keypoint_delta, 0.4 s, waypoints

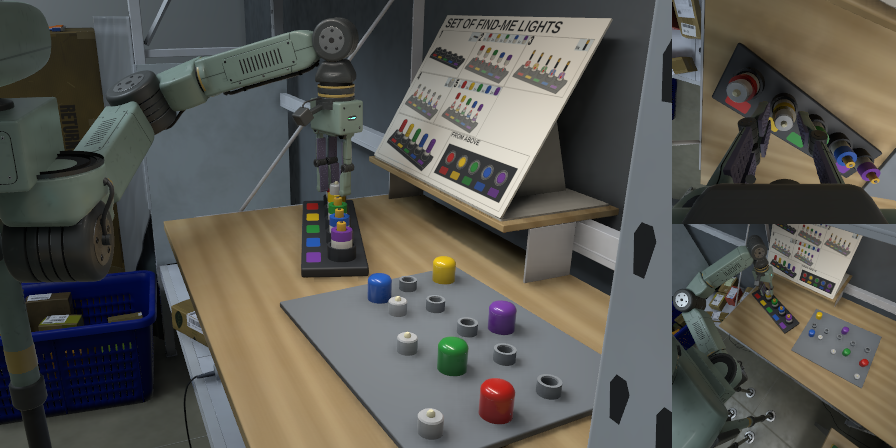R -1 296 1073, 0 100 0, 63 0 -78, 35. Base. Camera 376, 0 33 94, 100 1 0

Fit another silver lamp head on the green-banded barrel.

R510460470500500500500500500 B500500500
